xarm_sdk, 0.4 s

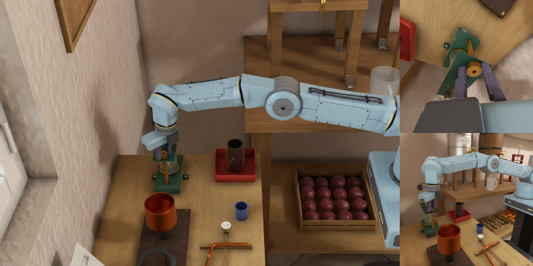R 801 -49 166, 9 -3 -100, 73 68 4, 26. Camera 544 1181 1224, 10 -78 -62, -100 -7 -6
arm.set_servo_cartesian([800.7, -48.6, 165.8, 177.6, 4.7, 132.6])
arm.set_gripper_position(307)

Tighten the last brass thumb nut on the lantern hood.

arm.set_servo_cartesian([798.0, -41.3, 165.7, 176.5, 0.8, 93.4])
arm.set_gripper_position(200)
